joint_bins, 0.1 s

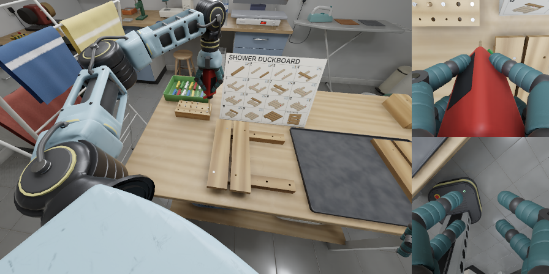R joints 65 80 -59 123 -90 97 -36, 389 -319 150, 0 1 -100, -20 -98 -1, 35, tips 19 -26 131, 19 26 131, -19 26 131, -19 -26 131. L joints 98 54 -86 75 -87 102 -41, 539 352 217, -2 -2 -100, 45 -89 1, 16, tips 21 16 129, 19 -17 130, -19 -16 129, -19 18 130. Torso joints 741. Base. Head 37 52. Camera 115 46 555, 49 38 -78, 61 -80 0

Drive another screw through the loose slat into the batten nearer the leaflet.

128 128 128 128 128 128 128 80 128 128 128 128 128 128 128 128 128 128 128 128 127 125 128 120 127 127 123 4 128 128 128 128 128 128 128 128 128 128 128 128 128 128 128 128 128 128
